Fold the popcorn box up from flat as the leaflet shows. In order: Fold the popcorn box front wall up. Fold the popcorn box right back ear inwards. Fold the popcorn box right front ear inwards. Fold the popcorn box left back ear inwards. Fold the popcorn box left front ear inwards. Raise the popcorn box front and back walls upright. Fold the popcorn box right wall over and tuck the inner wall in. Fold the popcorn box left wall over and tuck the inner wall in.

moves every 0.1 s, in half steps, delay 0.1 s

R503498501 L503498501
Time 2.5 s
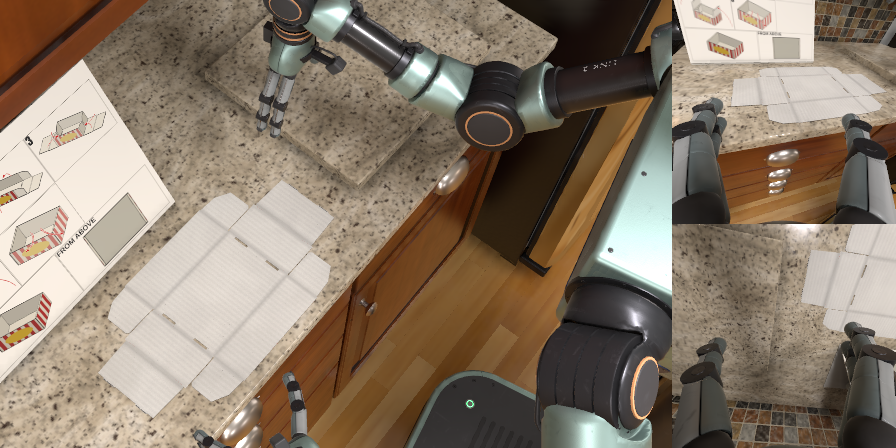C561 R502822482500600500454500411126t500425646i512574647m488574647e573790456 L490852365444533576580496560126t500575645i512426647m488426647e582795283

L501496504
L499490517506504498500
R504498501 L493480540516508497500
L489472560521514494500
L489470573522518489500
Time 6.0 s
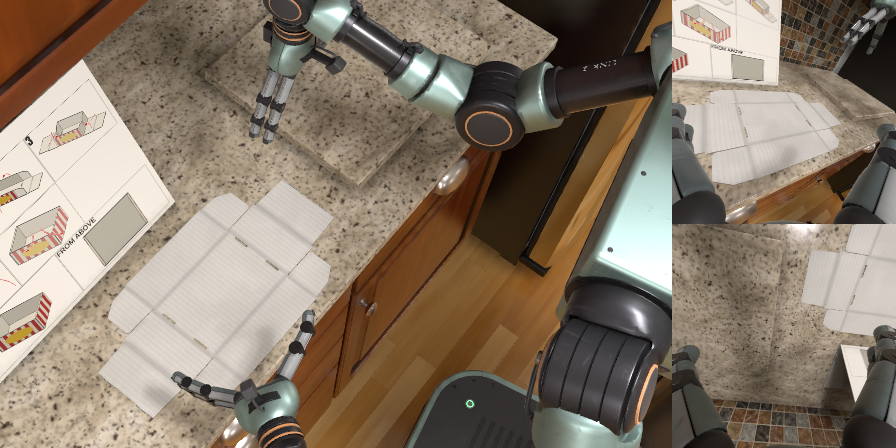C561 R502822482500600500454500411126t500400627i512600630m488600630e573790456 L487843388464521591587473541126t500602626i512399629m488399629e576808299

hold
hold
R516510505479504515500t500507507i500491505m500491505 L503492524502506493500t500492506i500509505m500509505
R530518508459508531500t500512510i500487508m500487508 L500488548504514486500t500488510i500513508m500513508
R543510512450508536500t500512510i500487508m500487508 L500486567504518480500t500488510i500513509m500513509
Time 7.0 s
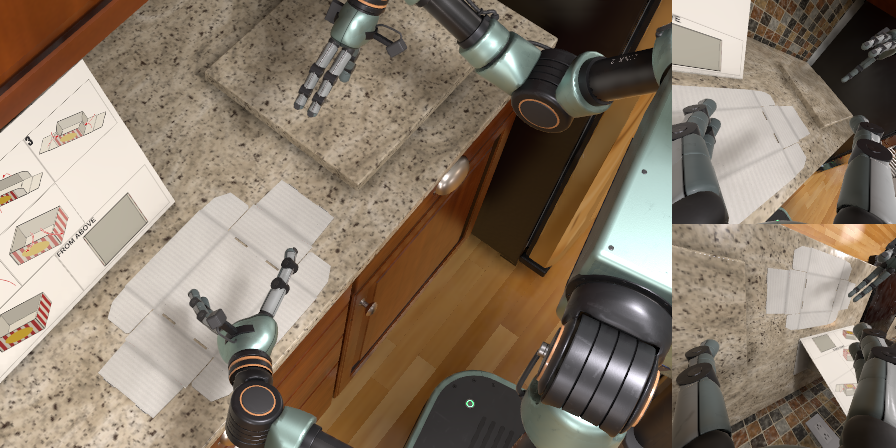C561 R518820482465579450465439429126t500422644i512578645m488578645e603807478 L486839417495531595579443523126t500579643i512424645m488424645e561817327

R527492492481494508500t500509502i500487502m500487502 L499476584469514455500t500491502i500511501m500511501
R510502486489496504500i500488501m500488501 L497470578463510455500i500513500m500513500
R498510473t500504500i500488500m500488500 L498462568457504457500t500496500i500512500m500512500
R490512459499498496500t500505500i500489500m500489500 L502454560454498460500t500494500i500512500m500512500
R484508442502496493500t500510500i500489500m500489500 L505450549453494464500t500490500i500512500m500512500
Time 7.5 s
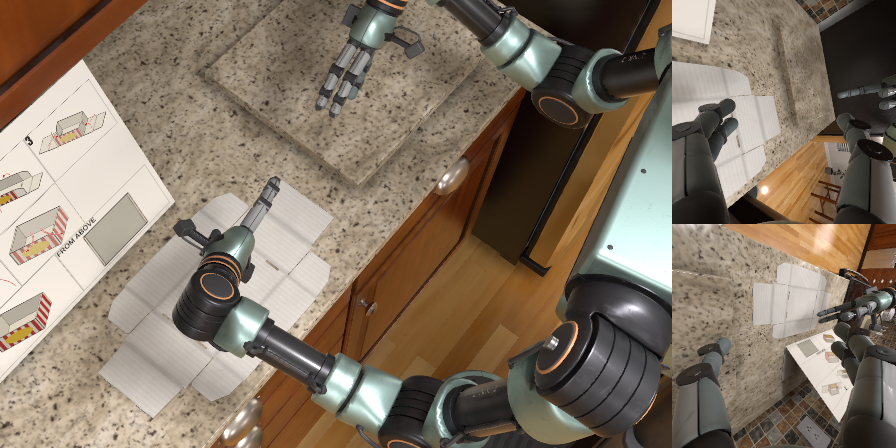C561 R520821477464573442468432434109t500432646i512559647m488559647e606809477 L486831437520558579553426541108t500568646i512443647m488443647e545811355

R483500430504494492500t500510500i500488500m500488500 L504448539453492470500t500490500i500512500m500512500
R485492425502494493500t500509500i500488500m500488500 L504450526459490477500t500490500i500512500m500512500
R490488426501496491500t500508500i500489500m500489500 L506454519465488482500t500491500i500512500m500512500
R497490451t500508500i500488500m500488500 L505472509478492490500t500491500i500512500m500512500
R501494483t500509500i500488500m500488500 L503488503t500491500i500512500m500512500
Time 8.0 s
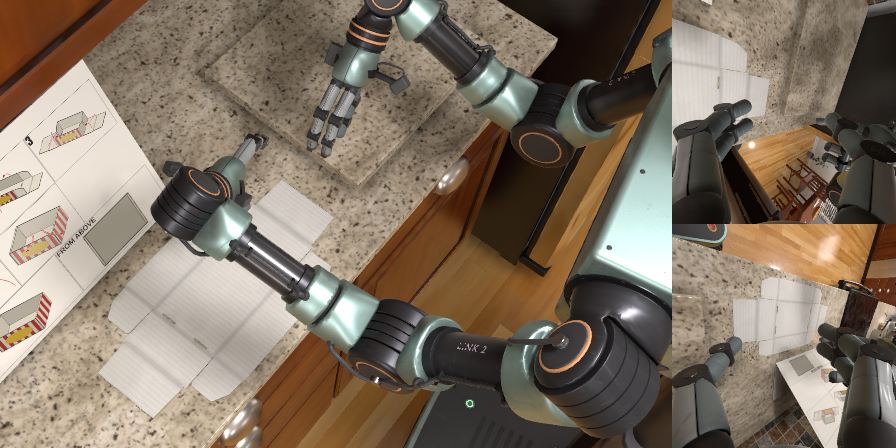C561 R517820460472576442467436431079t500446646i512542647m488542647e598810460 L487820444528576558533435569076t500553646i512460646m488460646e537800373

Rt500510500i500488500m500488500 Lt500490500i500512500m500512500
R503498501t500510500i500488500m500488500 L503498501500500500500t500490500i500512500m500512500
Rt500510500i500488500m500488500 L502498499t500490500i500510500m500510500
Rt500509500i500495500m500495500 Lt500489500i500505500m500505500
Rt500512500i500495500m500495500 L501498496t500488500i500503500m500503500
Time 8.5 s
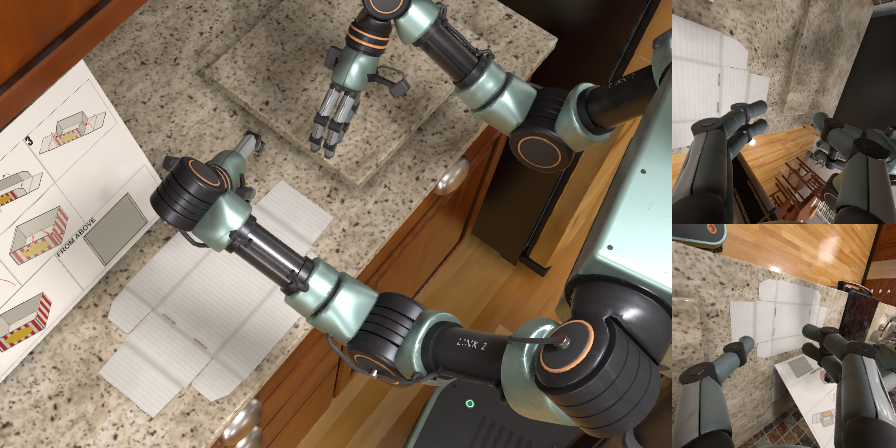C561 R517820460472576442467436431046t500462646i512525647m488525647e597810460 L487820444528577558533436569044t500537646i512476647m488476647e537800373

R503496497t500512500 Lt500488500
Rt500512500 Lt500497499i500503499m500503499
Rt500507498i500493498m500493498 Lt500489497i500510498m500510498
Rt500503499i500499500m500499500 Lt500497499i500501500m500501500
Rt500502500i500501500m500501500 Lt500488497i500506498m500506498
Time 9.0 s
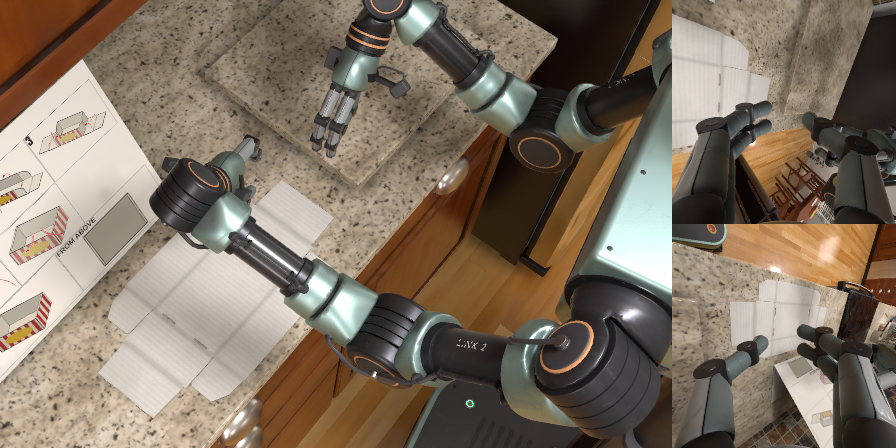C561 R517820459472576442467436431029t500474645i512521646m488521646e597810460 L487820444528577558533436569026t500524644i512481646m488481646e537800373

Lt500502501i500496501m500496501 B500502499
Lt500501501i500496501m500496501 B499510495
Rt500501500 Lt500503502 B499523490
B498535485
L497500484 B498545481
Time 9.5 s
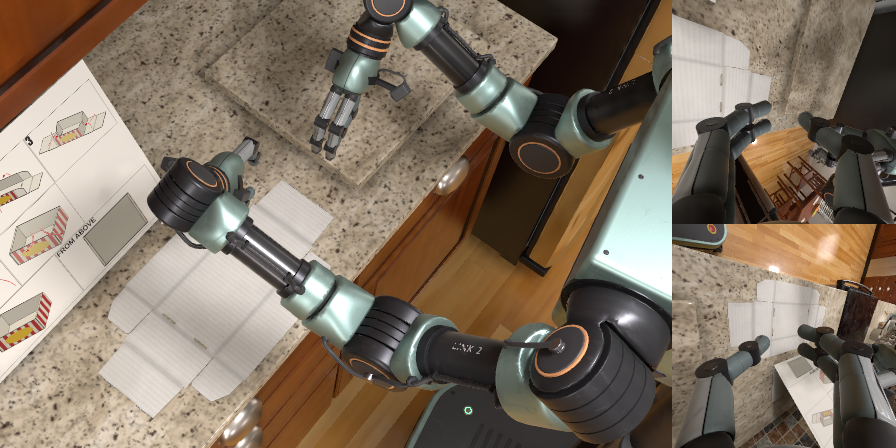C561 R515820454470576443464435433030t500476646i512523647m488523647e596810453 L485820439530577557536436568029t500524645i512478646m488478646e533800367

B498555477
B498561474
B497563472
B498564472
B498561473
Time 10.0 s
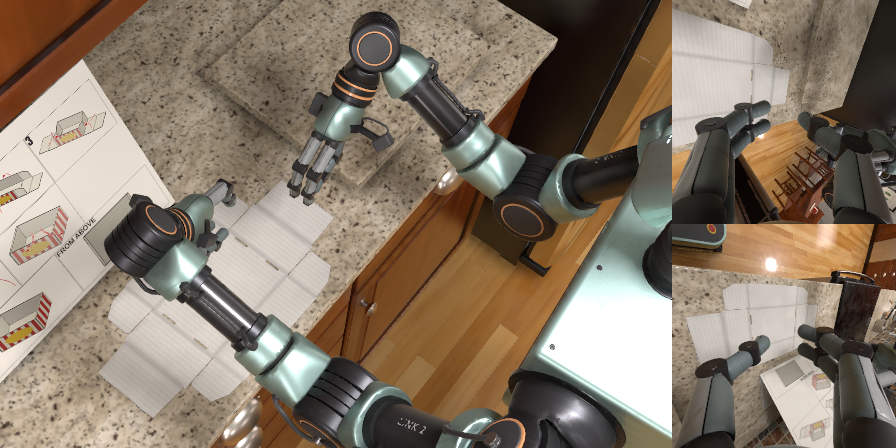C561 R507820433464576446458436436030t500476646i512523647m488523647e588810427 L475820422535576554542436564029t500524645i512477646m488477646e518800347

B498557475
R503500501 B498550478
B498541482
B498530487
B499517492
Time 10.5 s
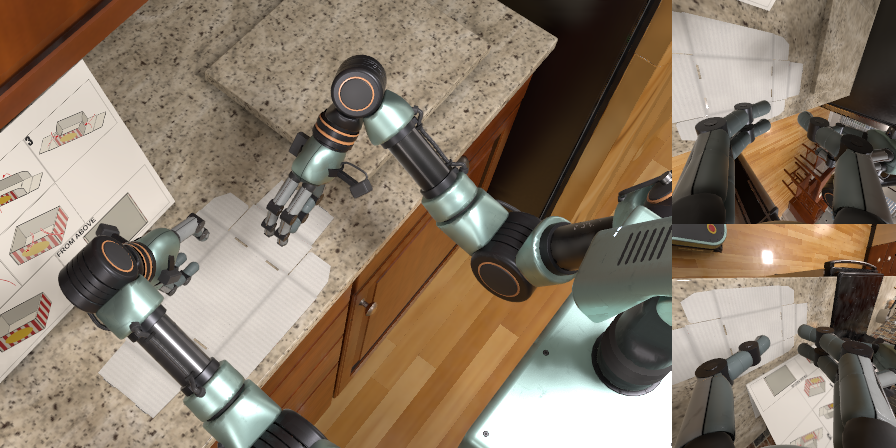C561 R500820420461577449453436439030t500476646i512523647m488523647e580810407 L468820411539576551546435561029t500524645i512477646m488477646e504800333

hold
hold
hold
hold
hold
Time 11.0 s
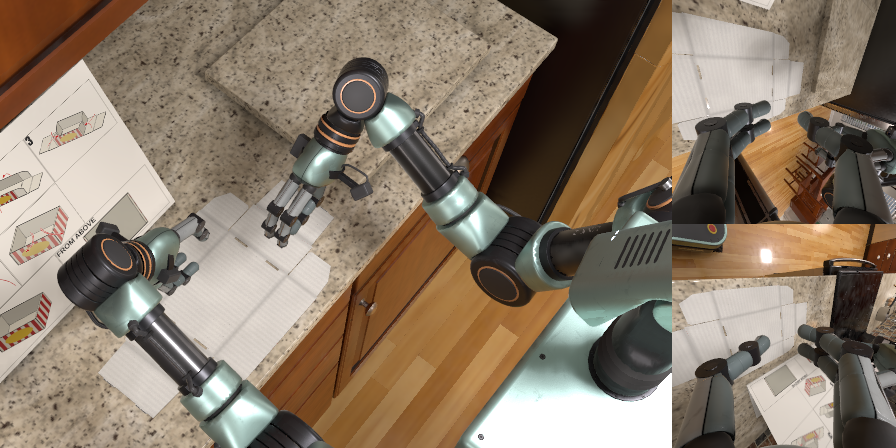C561 R501820422460576449453435440030t500476646i512523647m488523647e580810406 L469820413539577551547436561029t500524645i512477646m488477646e503800333

hold
hold
hold
hold
E495498
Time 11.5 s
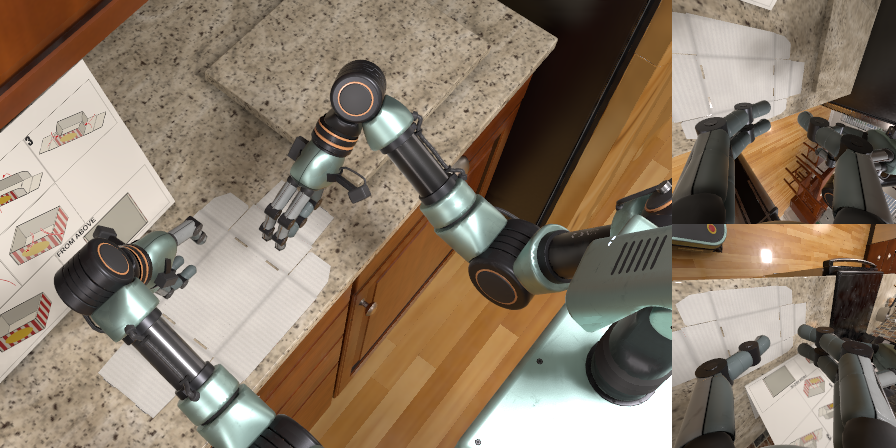C561 R501820421461576449453436439030t500476646i512523647m488523647e580810406 L468820412539577551546436561029t500524645i512477646m488477646e503800332

E480491
E462483
E456481
E467486
hold
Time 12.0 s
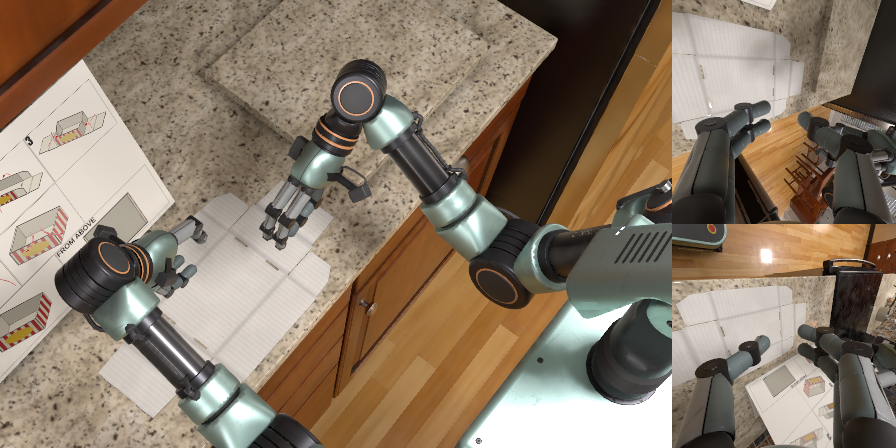C561 R501820421461576449453436439030t500476646i512523647m488523647e580810406 L468820412539577551546436561029t500524645i512477646m488477646e503800332

hold
hold
hold
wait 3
R502508499e498508501 L502508499e498506501
R502522499e498522501 L502522499e498522501
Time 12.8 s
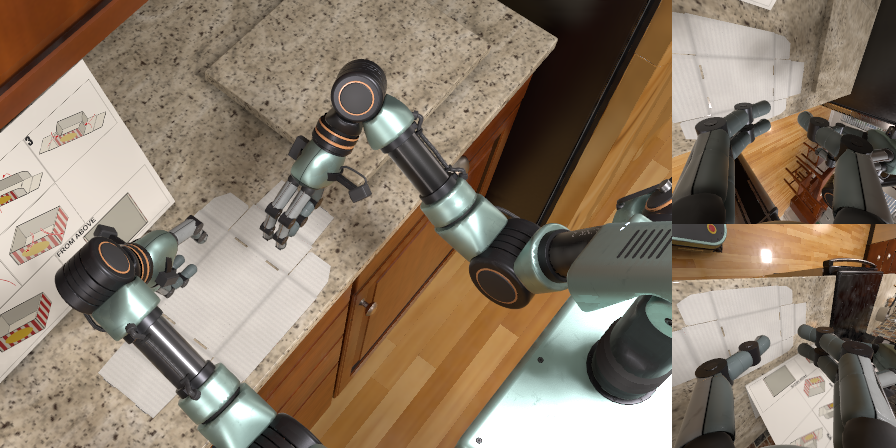C561 R501821421460576449453436439030t500476646i512523647m488523647e580810406 L468821412539577551546436561029t500524645i512477646m488477646e503801332

R502538499e498536501 L503538497e498536501
R502548499e500542500 L502548499e499542498
R502550499e502544499 L502550499e499542498
R502542499e498540501 L500542497e497540500
R503538497e498540501 L502538496e497538500
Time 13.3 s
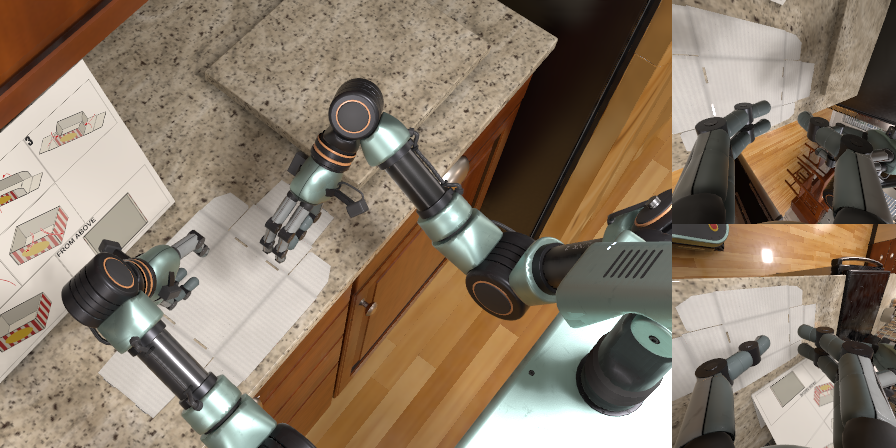C561 R501833422461576449453436439030t500476646i512523647m488523647e581821405 L468833412539576551546436561029t500524645i512477646m488477646e504812332

R503538497e498540501 L503538497e497540503
R502540499e497540503 L502538499e497540503
R502540499e497540503 L502538499e497538503
R502536499e497538503 L502536499e497538503
R502526499e494538505 L502528499e495536504
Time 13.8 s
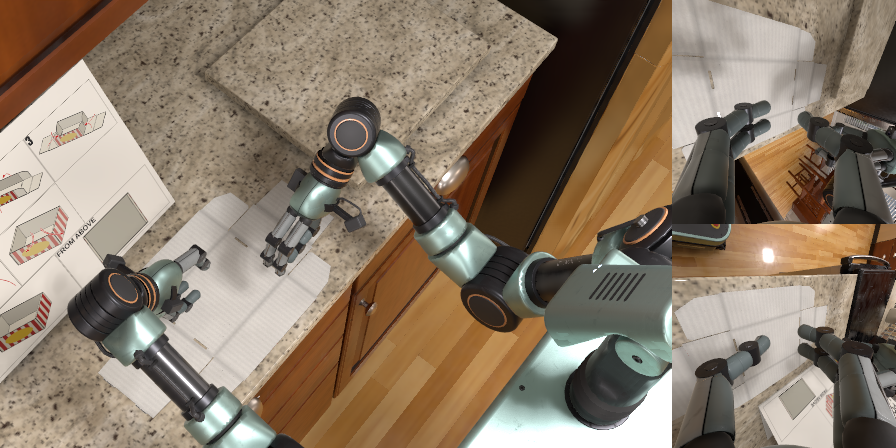C561 R501844421461576449453436439030t500476646i512523647m488523647e581833405 L468844412539577551546436561029t500524645i512477646m488477646e504823332

R502510499e494522505
hold
hold
L503500497
hold
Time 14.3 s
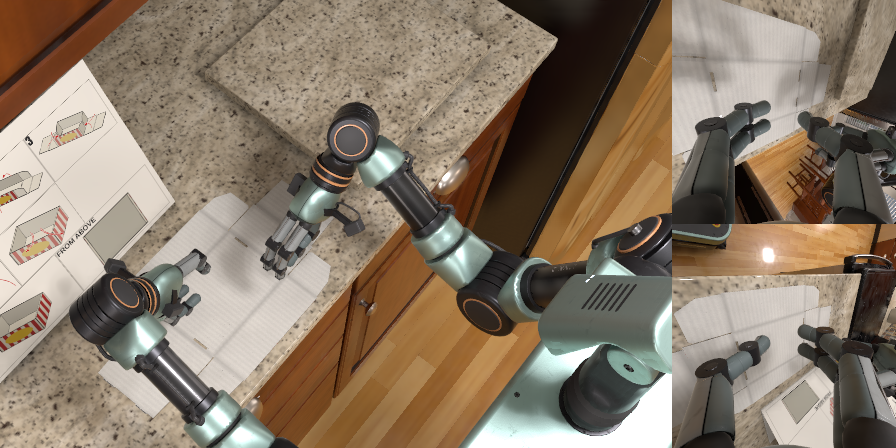C561 R501846421460576449453436439030t500476646i512523647m488523647e580836406 L468846412539577551546436561029t500524645i512477646m488477646e503826332

hold
B504500500
B509500500
R500500500 L500500500 B510500500
hold
hold
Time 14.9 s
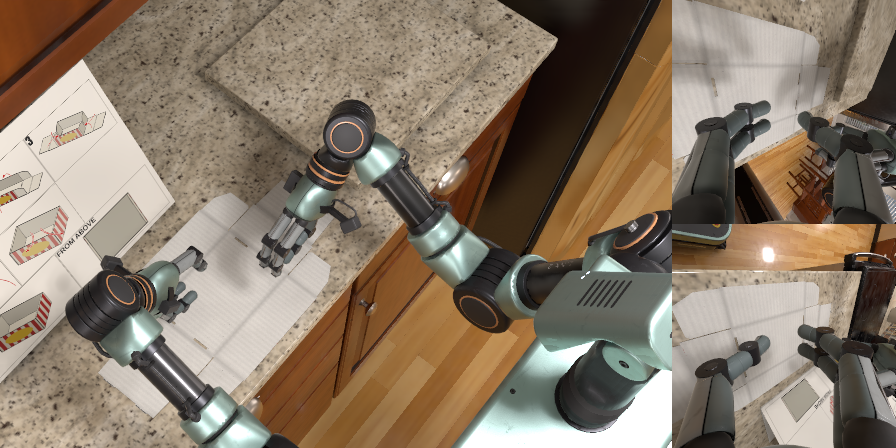C561 R498846424461576449453436440030t500476646i512523647m488523647e577836408 L465847414539577551546436561029t500524645i512477646m488477646e501826334

hold
R508494494 L508494494
R502498499
hold
hold
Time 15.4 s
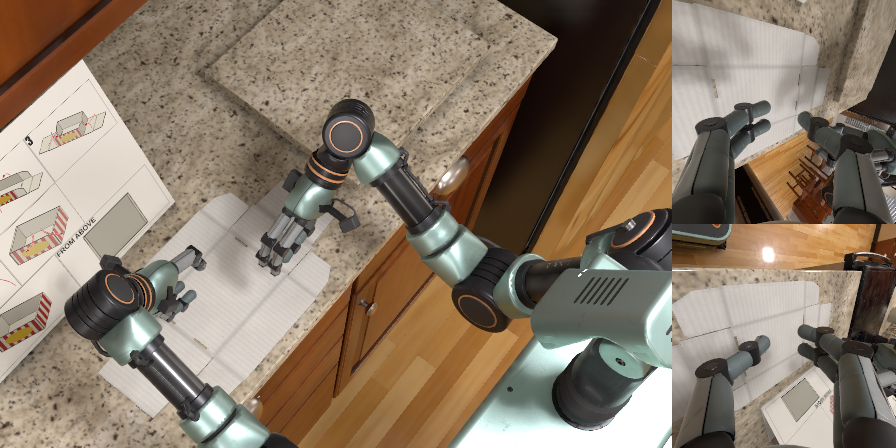C561 R499846423460576449453436439030t500476646i512523647m488523647e578836408 L466846414539577551546436561029t500524645i512477646m488477646e501826334

hold
R528516472498510501500 L520514525506500495500
R551534445496518501500 L536532550511500491500
R556540442496520501500 L540540555514500491500
R545536450496518501500 L534538547512500493500
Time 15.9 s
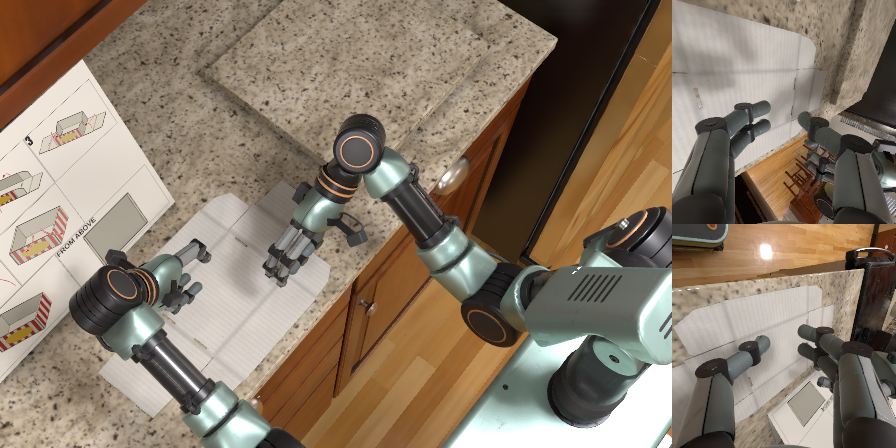C561 R505851417456575451449434445030t500476646i512523647m488523647e588842397 L470851421543572555544431557029t500524645i512477646m488477646e504826337

R531536465497512500500 L522538533509500495500
R518536478498508501500 L513534523506500498500
R508532488 L506532511
R503530495 L503528503
R503528497 L502526499
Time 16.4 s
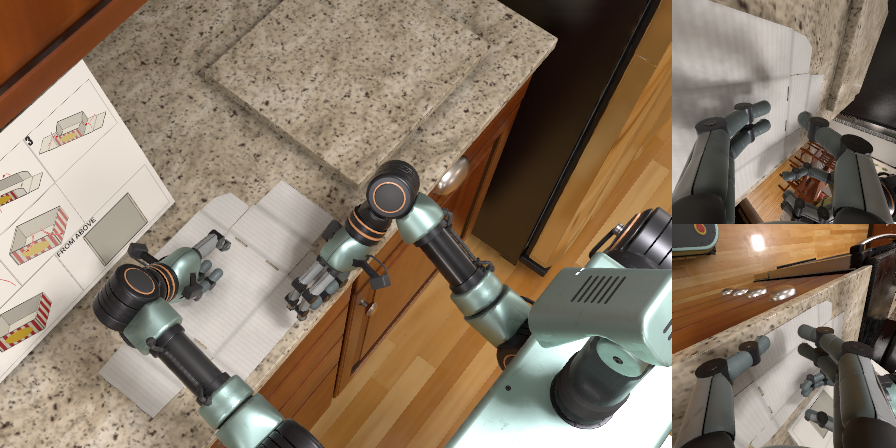C561 R511861410451574454445433451030t500476646i512523647m488523647e596845387 L475861429545567559541426553029t500524645i512477646m488477646e505825339

R504526499 L502524496
R502514499 L502514496
hold
Lm500497501
Rt500498501 Li500497501
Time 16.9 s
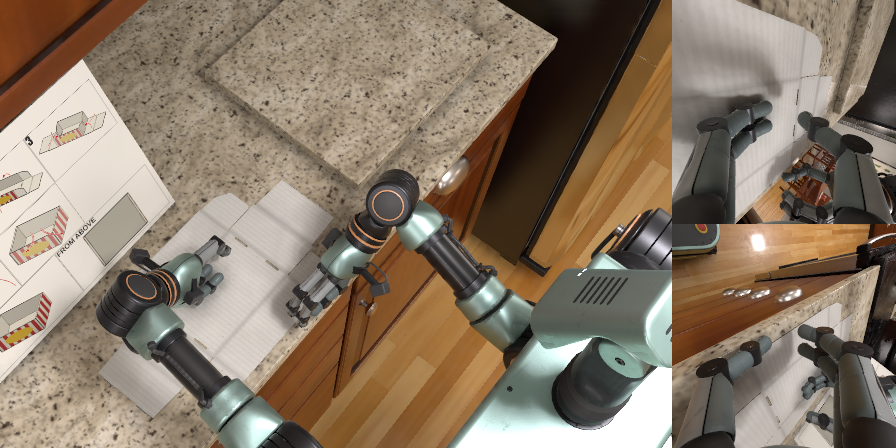C561 R511865410451574454445433451028t500478645i512523647m488523647e597845387 L475864428545568559542426553027t500524645i512480646m488480646e505826338

Rt500497501 L503506500500500497500i500496501m500496501
R497498503 L506514498i500495501m500495501
R493496504t500496501 L507522496m500495501
R489496509 L507524496i500494501m500494501
R486498511 Lm500492502
R490498510 Li500491502m500490502
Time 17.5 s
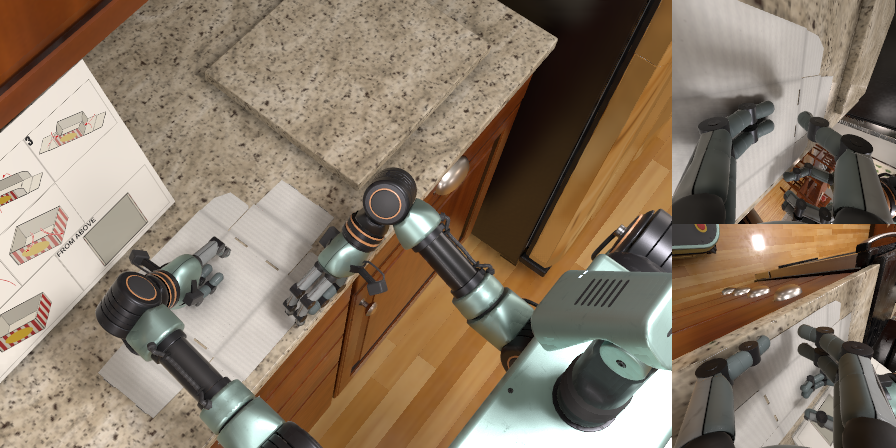C561 R510864411452574454444433451030t500476646i512523647m488523647e595845389 L474864428544568559542427553025t500524645i512482646m488482645e505825338

R492496506 Li500490502m500489502
R492492506 Li500489502m500488502
R492484506501500502500 Li500488502m500487503
R492476506t500501500 Li500488502m500486503
R491472508t500502499 Li500487502m500486503
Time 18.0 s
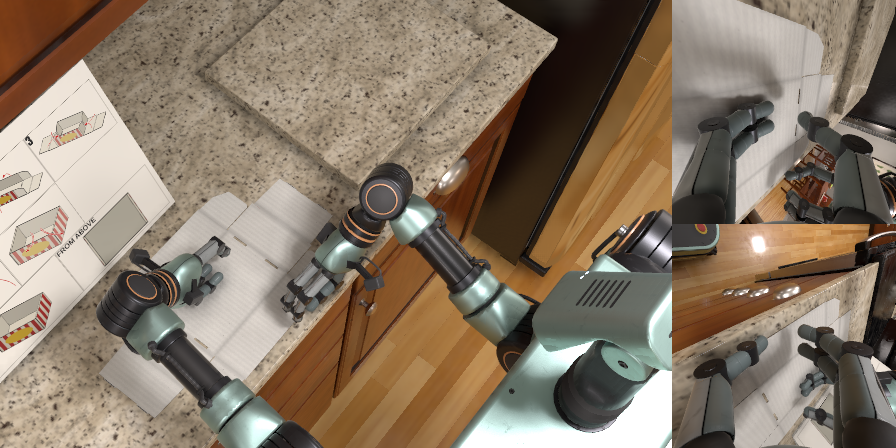C561 R509862411452574453444433451033t500473646i512523647m488523647e594844390 L474864428544568559543427553026t500524645i512480646m488481646e505825338

R488472510t500503499 Lm500486502
R488474510 Li500487502m500485502
R494478505t500504499 Li500487502
R502490496 L508524494i500487502m500485502
R511516488
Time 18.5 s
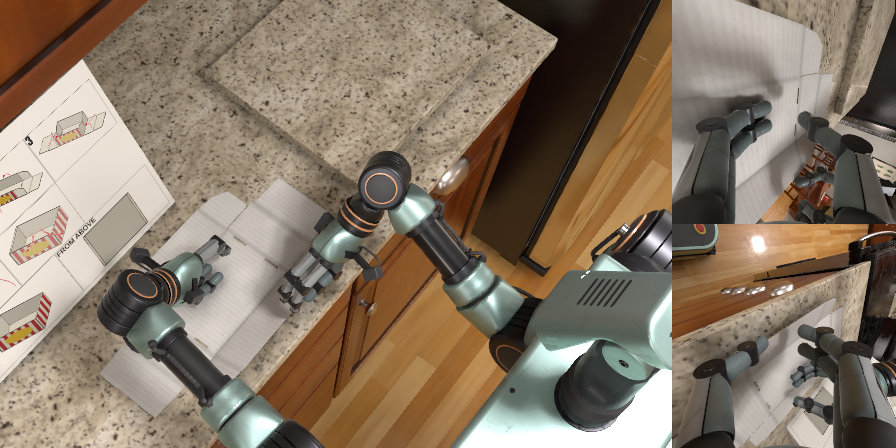C561 R508857412452574454444433451030t500476645i512523647m488523647e592844391 L475864429544568559543427553028t500524645i512479646m488479647e505825339

R517536486 Li500487502m500485502
R511536494t500499500 Li500486502
R500526500501500502500 Lm500484502
R495512504506500508500
R495500504511500514500 L506524492
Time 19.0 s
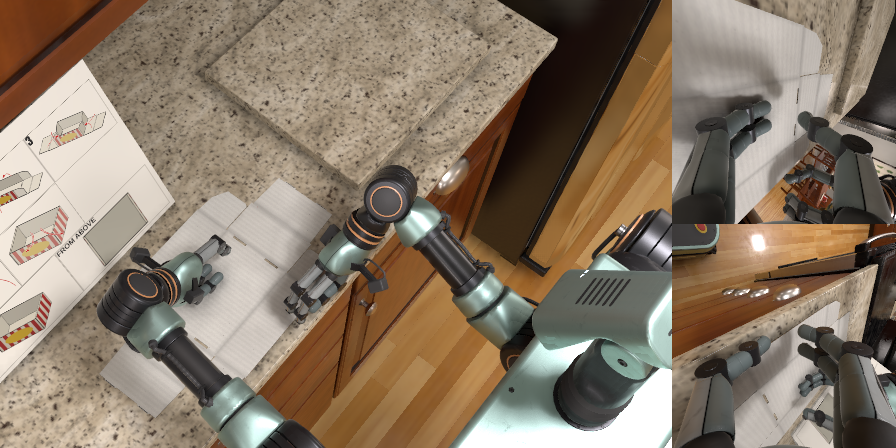C561 R510864411450574455445433450030t500476645i512523647m488523647e596845388 L475864429544568559543427553029t500524645i512478647m488478647e505825339

R498492501515500519500 Li500486502
R500486500516500520500 L506522492m500484501
R496478501511500514500
R491472505t500500501
R485468510499500498500 L506522492
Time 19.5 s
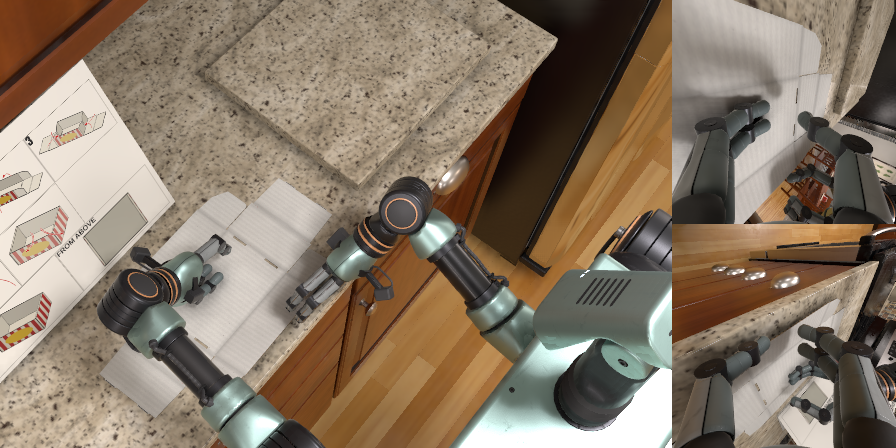C561 R510860411441571463455432443030t500476645i512523647m488523647e599845383 L475864429544568559543426553030t500524645i512476647m488477647e505825339

R480466514495500494500 Lm500485502
R474466519495500494500 L505522491i500489502
R471470521495500494500 L505522491i500490501
R468474524494500492500 L505522491
R465478524492500491500 L505520491i500491501m500487501
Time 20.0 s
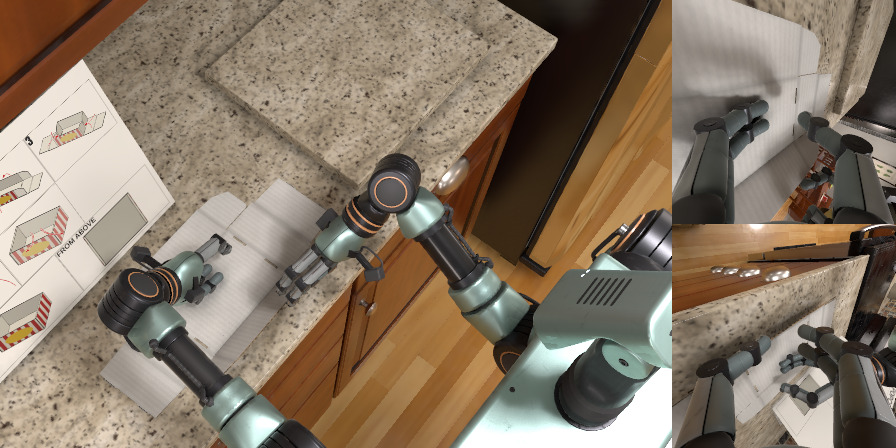C561 R504852416445573459450432446028t500477646i512523647m488523647e590843393 L475863429544568559543426552031t500524645i512475647m488476647e505825339

R462484526491500489500 L503520487
R463492528491500489500 L499518486i500492501m500488501
R464500529491500489500t500498500 L495518481
R467506529491500489500 L492516478i500492501
R470512530491500489500t500496500 L491514479m500488502
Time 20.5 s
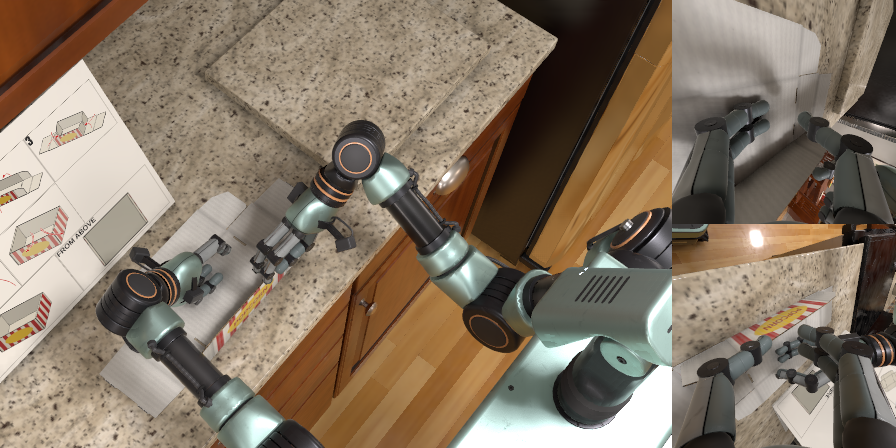C561 R495850423453574452443433452028t500478645i512523647m488523647e579837405 L474864428545567559542426553030t500524645i512476647m488477647e505826338

R473518530494500489500t500496501 L490514482i500492501
R477522532495500491500
R483522530495500494500 Lm500488501
R487520521495500494500
R490516513
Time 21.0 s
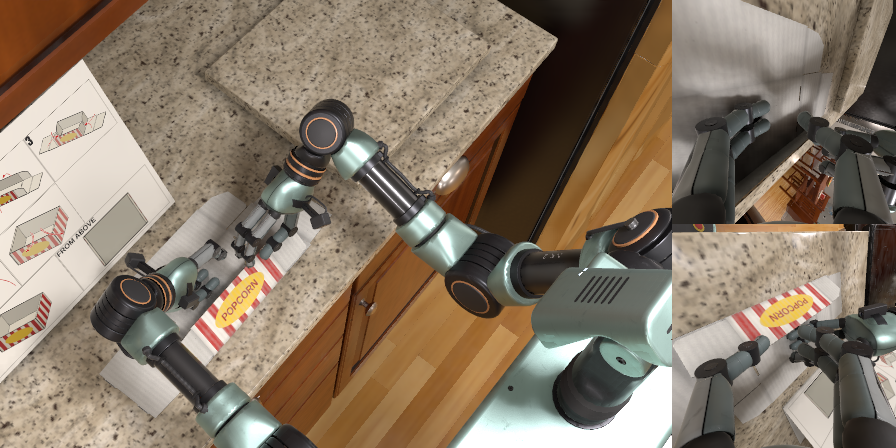C561 R490855430459575448438435456030t500476645i512523647m488523647e574831414 L473864427545567559541426553030t500524645i512477647m488477647e504826337

R492510509 Li500492500m500488501
R494504505 Lm500489501
R498482504t500495501
R503462510499504506500t500494501 L500510490i500493501
R502472534490512529500t500495501 L500486482
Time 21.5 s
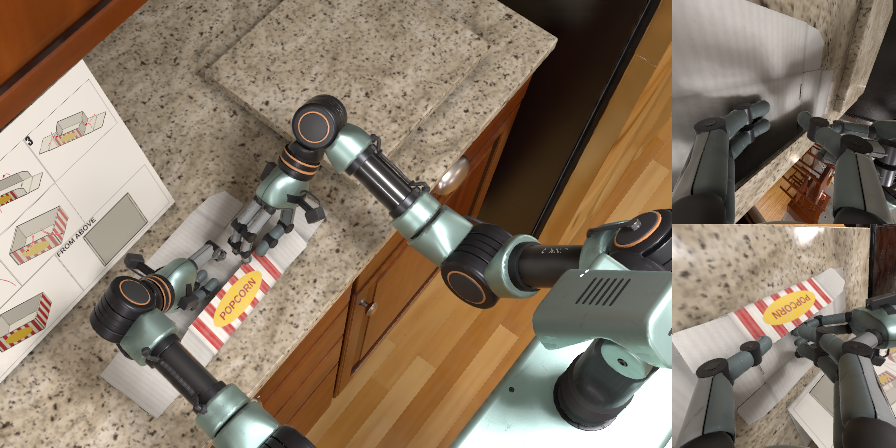C561 R489853433458574448438435457031t500475645i512523647m488523647e574831416 L473864426545567559542426553030t500524645i512477646m488477647e504826337

R501494561480520555500 L500456472
R494508585473526568500t500501500 L505424462i500499500m500495500
R490510599474526566500t500503500 L512414454502498499500i500505499m500506499
R482514595486518540500 L520430442502490499500i500506499m500509499
R473518584497510515500 L525452430502480499500m500509499
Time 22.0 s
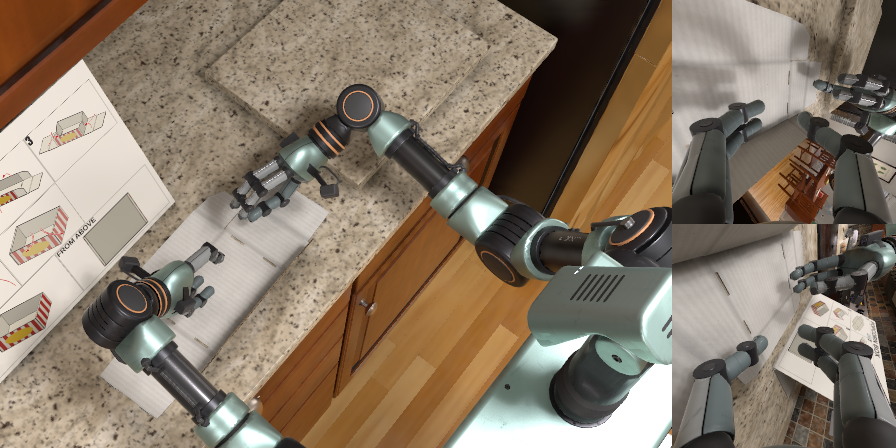C561 R486854455422534448471406482031t500475646i512523647m488523647e587830429 L475847415543567561539426554034t500524645i512474647m488472647e508832330

R471516560 L531474428503472497500i500503500
R477518545503502500500 L535482430505466496500
R481518536 L539484434505466496500
R488512523503500500500 L529488456503478497500
L512496483502492499500
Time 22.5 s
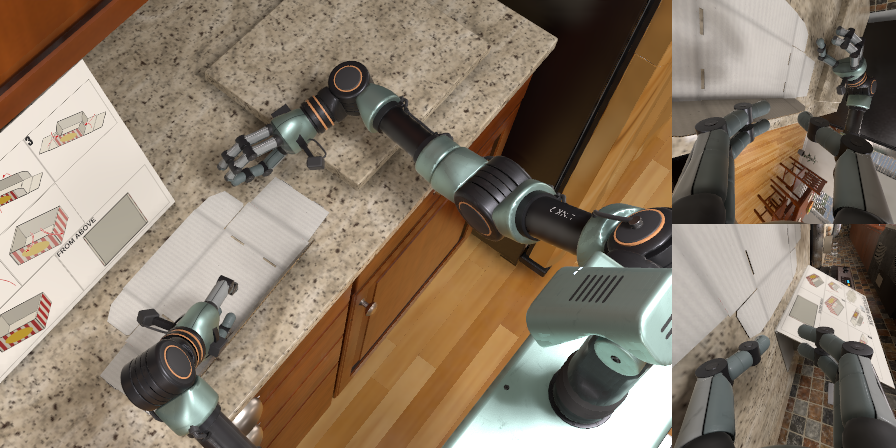C561 R479858468420533450473406481030t500476646i512523647m488523647e575815439 L482842400526565572523424560030t500524645i512477647m488477647e523843315

hold
hold
hold
hold
hold
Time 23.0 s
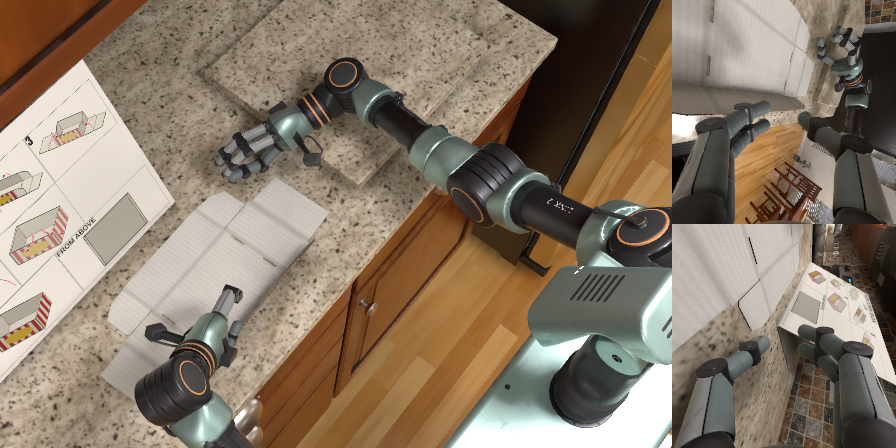C561 R479859468420534450472406481030t500476646i512523647m488523647e575815439 L483842399526564572522423560030t500524645i512477647m488477647e523843314

R503494495
hold
hold
R499498498504500499500 L512520493500496500500
R496500498507500499500 L525540487500492500500
